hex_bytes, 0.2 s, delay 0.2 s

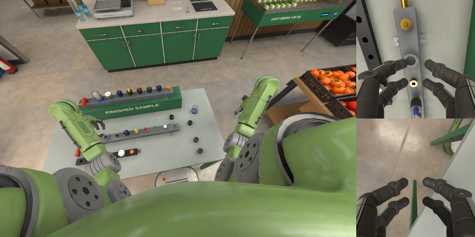R 403 661 385, 0 100 0, -81 0 -58, 22, tips 18 -19 146, 18 19 147, -18 19 146, -18 -19 146. L -485 685 273, 1 100 0, -6 0 100, 26, tips 18 21 146, 18 -21 146, -18 -20 146, -18 21 146. Base. Head -10 62. Camera 1632, 0 88 47, 100 0 0

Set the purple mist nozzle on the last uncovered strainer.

800800800800800800D3180080080080080080080080080080080080097E63D7F8800800800CB1800800800800800800800800800800800800800800800800800
